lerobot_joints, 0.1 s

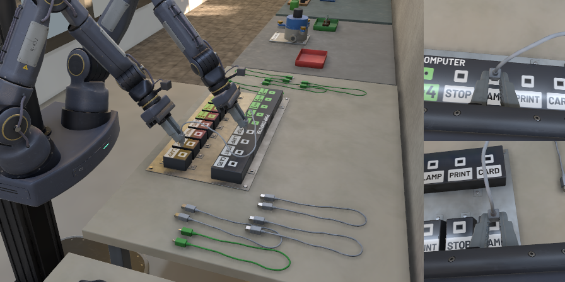R joints -72 52 -23 112 -69 28 117, 419 89 114, 64 -1 -76, -2 -100 0, 15. L joints -10 34 -16 106 -51 9 41, 579 235 115, 57 -1 -82, -1 -100 0, 15. Torso joints 525. Base. Camera 871 -948 754, -27 82 -50, 95 32 0
{"right_j1.pos": -71.9, "right_j2.pos": 51.8, "right_j3.pos": -23.3, "right_j4.pos": 112.4, "right_j5.pos": -69.5, "right_j6.pos": 27.7, "right_j7.pos": 117.2, "right_grip.pos": 14, "left_j1.pos": -9.9, "left_j2.pos": 33.6, "left_j3.pos": -16.2, "left_j4.pos": 105.7, "left_j5.pos": -51.1, "left_j6.pos": 8.6, "left_j7.pos": 40.8, "left_grip.pos": 14, "t1.pos": 525.4, "forward.pos": 0.0, "left.pos": 0.0, "turn_left.pos": 0.0}

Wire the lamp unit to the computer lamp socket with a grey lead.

{"right_j1.pos": -73.5, "right_j2.pos": 56.8, "right_j3.pos": -25.2, "right_j4.pos": 112.1, "right_j5.pos": -72.8, "right_j6.pos": 24.2, "right_j7.pos": 123.6, "right_grip.pos": 0, "left_j1.pos": -14.7, "left_j2.pos": 38.4, "left_j3.pos": -23.6, "left_j4.pos": 106.1, "left_j5.pos": -51.9, "left_j6.pos": 2.5, "left_j7.pos": 44.9, "left_grip.pos": 0, "t1.pos": 525.6, "forward.pos": 0.0, "left.pos": 0.0, "turn_left.pos": 0.0}
